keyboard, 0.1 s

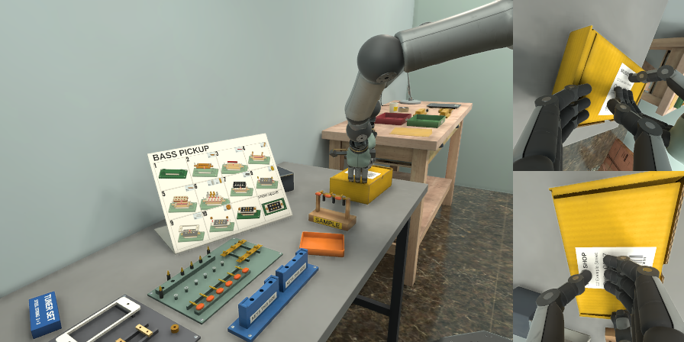R 372 425 1314, -11 99 9, 76 15 -63, 17, tips 0 -19 145, 23 16 146, 0 16 146, -23 15 146. L 353 417 1227, 19 80 57, 26 -60 75, 24, tips 0 22 145, 23 -19 146, 0 -20 146, -23 -21 147. Base. Camera 516, -1 31 95, 100 4 0

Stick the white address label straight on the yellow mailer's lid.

R> d7 s6 z7 L> z4
